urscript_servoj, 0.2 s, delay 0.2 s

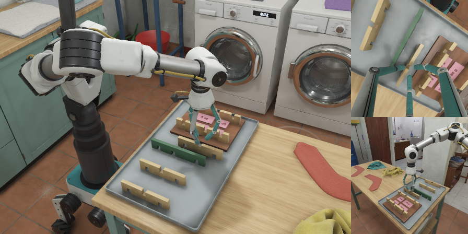R joints 136 20 -132 94 -55 64 145, 552 -28 72, 0 0 -100, 3 100 0, 29, tips 0 -21 200, 18 10 199, -18 11 199. Torso joints 217. Base. Camera 902 -824 857, -38 68 -62, 89 46 -4
servoj([2.3696, 0.3504, -2.3022, 1.6470, -0.9641, 1.1236, 2.5366])
rq_move(213)
set_thumb([0.000, -0.021, 0.200])
set_index([0.018, 0.010, 0.199])
set_middle([-0.018, 0.011, 0.199])
set_torso([0.217])
set_base([0.000, 0.000, 0.0000])

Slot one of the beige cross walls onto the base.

servoj([2.3635, 0.3460, -2.3053, 1.6471, -0.9685, 1.1176, 2.5414])
rq_move(212)
set_base([0.000, 0.000, -0.0002])
